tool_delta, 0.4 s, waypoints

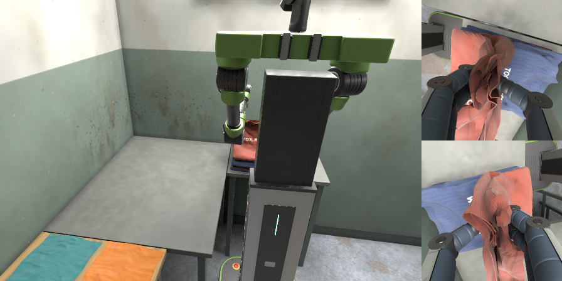R 406 662 1527, -2 99 -17, -19 -17 -97, 3, tips 0 -10 144, 12 9 148, -12 11 149. L 202 663 1549, -2 98 -17, -1 17 98, 2, tips 0 6 143, 12 -14 147, -12 -13 149. Base. Camera 1760, 1 46 89, 100 -2 0

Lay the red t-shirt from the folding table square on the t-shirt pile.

R494395573488501498497t500531481i500472484m500470484 L486605572511501502498t500473483i500526487m500530484 B500500500
